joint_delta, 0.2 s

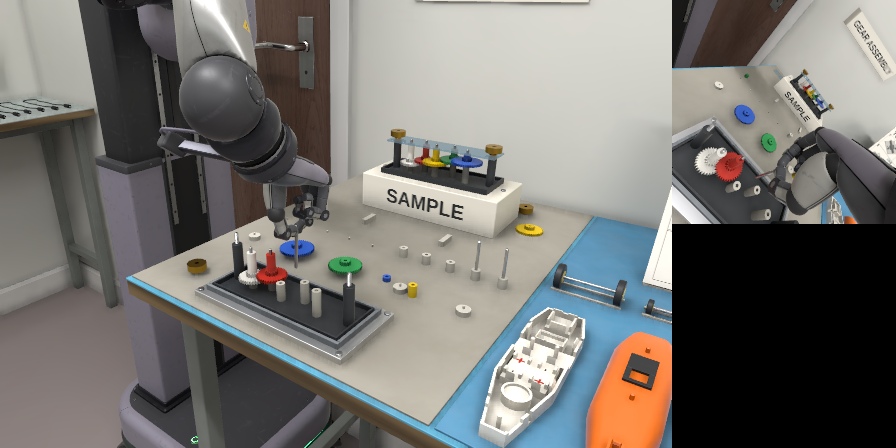R joints 119 15 -19 85 -128 66 30, 461 -240 90, 0 5 -100, 0 100 5, 0, tips 15 32 90, 16 45 92, 5 37 53, -9 36 47. Torso joints 790. Base. Camera 822 -649 342, -55 73 -40, 80 60 0

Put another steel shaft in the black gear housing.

R492522490499489503481500t501504499i501496498m500500500r500500500 B500500500
